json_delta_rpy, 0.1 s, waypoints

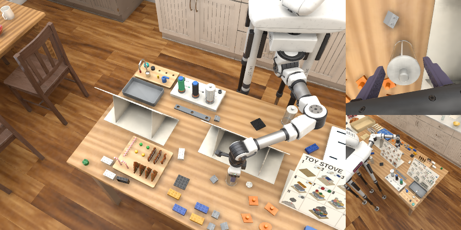R 772 -236 960, -1 0 -100, -100 8 1, 74. Base. Camera 1329 -351 2249, -55 -14 -82, -14 99 -8

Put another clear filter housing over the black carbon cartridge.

{"arm": {"position": {"x": 0.0, "y": 0.2, "z": -11.3}, "rotation": {"roll": -0.1, "pitch": 0.1, "yaw": -0.4}}, "base": {"forward": -0.2, "left": -0.2, "turn_left": 0.0}}
